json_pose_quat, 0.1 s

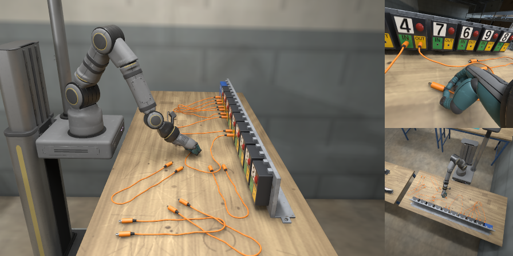R 493 -91 858, 31 49 -82, 82 -58 -4, 0, tips 15 29 90, 16 44 91, 6 37 61. Base. Camera 444 -1153 1422, 3 92 -40, 100 -3 3
{"arm": {"position": [0.493, -0.091, 0.858], "rotation": [0.155, -0.849, -0.434, -0.260], "gripper": 0.000, "thumb": [0.015, 0.029, 0.090], "index": [0.016, 0.044, 0.091], "middle": [0.006, 0.037, 0.061]}, "base": [0.000, 0.000, 0.000]}

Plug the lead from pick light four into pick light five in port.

{"arm": {"position": [0.498, -0.086, 0.890], "rotation": [0.151, -0.864, -0.404, -0.260], "thumb": [0.015, 0.032, 0.089], "index": [0.016, 0.041, 0.090], "middle": [0.006, 0.037, 0.058]}}
